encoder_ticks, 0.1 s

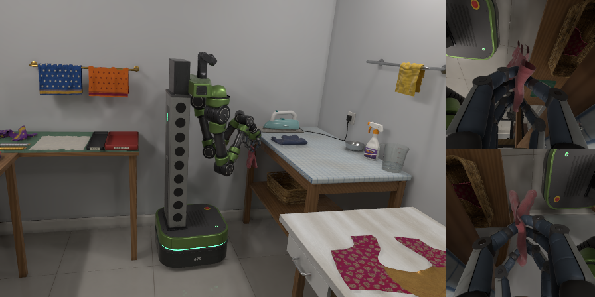R joints -31 9 142 -14 -108 -156, 415 -31 775, 5 17 -98, -100 0 -5, 0, tips 0 -7 144, 12 9 145, -12 9 145. L joints -31 9 142 -16 -109 -155, 416 32 774, 5 -17 -98, 100 3 5, 0, tips 0 7 144, 12 -8 146, -12 -8 147. Torso joints 332. Base. Camera -484 -2144 1478, 29 91 -30, 96 -29 6
1695,2149,3667,1884,815,275,0,0,-7,144,12,9,145,-12,9,145,1692,2151,3665,1867,809,289,0,0,7,144,12,-8,146,-12,-8,147,332,0,0,2048

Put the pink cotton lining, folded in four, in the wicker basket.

1697,2146,3667,1885,819,276,0,0,-7,144,12,8,145,-12,8,145,1691,2147,3663,1867,814,291,0,0,4,143,12,-5,145,-12,-5,145,307,0,0,2048
